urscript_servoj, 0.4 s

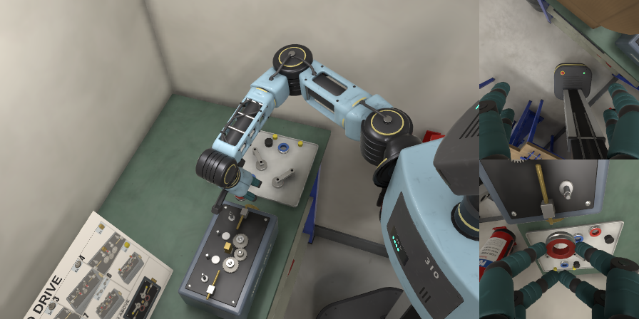R joints 84 74 -90 118 85 -107 88, 355 -362 1039, -26 -27 -93, 72 -70 0, 31, tips 18 -21 131, 19 25 132, -19 6 126, -19 -7 127. L joints 113 51 -85 117 -67 103 -20, 379 162 1217, 0 0 -100, 0 -100 0, 112, tips 19 66 131, 19 -66 131, -19 -66 131, -19 66 131. Torso joints 795. Base. Camera 419 208 1978, -7 -57 -82, -96 25 -10
servoj([1.4617, 1.2890, -1.5755, 2.0585, 1.4759, -1.8752, 1.5423]) # right
rq_move(185) # right
set_thumb([0.018, -0.021, 0.131]) # right
set_index([0.019, 0.025, 0.132]) # right
set_middle([-0.019, 0.006, 0.126]) # right
set_ring([-0.019, -0.007, 0.127]) # right
servoj([1.9694, 0.8828, -1.4911, 2.0453, -1.1624, 1.7903, -0.3510]) # left
rq_move(0) # left
set_thumb([0.019, 0.066, 0.131]) # left
set_index([0.019, -0.066, 0.131]) # left
set_middle([-0.019, -0.066, 0.131]) # left
set_ring([-0.019, 0.066, 0.131]) # left
set_torso([0.795])
set_base([0.000, 0.000, 0.0000])

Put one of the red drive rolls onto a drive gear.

servoj([1.4381, 0.9675, -1.5553, 1.8845, 1.6135, -1.8591, 1.9673]) # right
rq_move(219) # right
set_thumb([0.018, -0.010, 0.128]) # right
set_index([0.019, 0.005, 0.125]) # right
set_middle([-0.019, 0.004, 0.126]) # right
set_ring([-0.019, -0.005, 0.125]) # right
servoj([1.9673, 0.8856, -1.4920, 2.0508, -1.1639, 1.7867, -0.3495]) # left
set_torso([0.796])
set_base([0.000, 0.000, 0.0002])
